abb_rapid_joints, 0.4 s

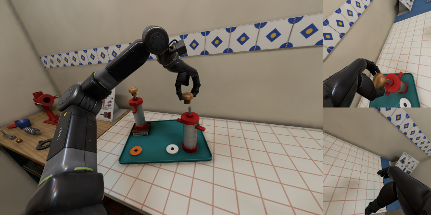R joints 117 43 -63 94 -103 104 -134, 527 -220 1140, 0 0 -100, 100 0 0, 96, tips 15 -12 123, 21 106 124, 4 106 125, -13 107 122, -28 104 102. L joints 141 64 -97 96 101 -84 18, 491 322 1129, 0 1 -100, -96 28 0, 40, tips 15 -17 124, 24 -73 125, 6 -73 125, -10 -42 56, -22 -41 51. Torso joints 191. Head 47 21. Camera 136 68 1304, 58 68 -45, 72 -69 -11
T_ROB_R: MoveAbsJ [116.6,43.0,-63.2,94.1,-103.1,104.3,-133.9], vmax, fine, tool0;
T_ROB_R: g_MoveTo 96.0;
T_ROB_R: Set_thumb [14.9,-12.0,123.1];
T_ROB_R: Set_index [21.1,105.6,124.2];
T_ROB_R: Set_middle [3.9,106.3,125.3];
T_ROB_R: Set_ring [-12.5,106.7,121.6];
T_ROB_R: Set_little [-28.1,104.4,102.2];
T_ROB_L: MoveAbsJ [141.1,63.6,-96.6,95.8,101.0,-84.1,18.1], vmax, fine, tool0;
T_ROB_L: g_MoveTo 40.4;
T_ROB_L: Set_thumb [15.2,-17.5,124.1];
T_ROB_L: Set_index [23.7,-73.0,125.2];
T_ROB_L: Set_middle [5.7,-72.7,125.3];
T_ROB_L: Set_ring [-10.3,-41.8,56.5];
T_ROB_L: Set_little [-21.7,-41.4,51.3];
Set_torso [191.2];
Set_head [46.6,21.1];

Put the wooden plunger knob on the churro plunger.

T_ROB_R: MoveAbsJ [116.6,43.1,-63.2,94.1,-103.0,104.3,-133.9], vmax, fine, tool0;
T_ROB_L: MoveAbsJ [140.2,62.9,-96.4,96.8,100.5,-83.1,19.7], vmax, fine, tool0;
T_ROB_L: g_MoveTo 25.9;
T_ROB_L: Set_thumb [16.0,-35.0,120.9];
T_ROB_L: Set_index [22.7,-64.6,124.2];
T_ROB_L: Set_middle [6.4,-63.3,122.1];
T_ROB_L: Set_ring [-10.1,-43.7,55.6];
T_ROB_L: Set_little [-21.1,-40.6,52.0];
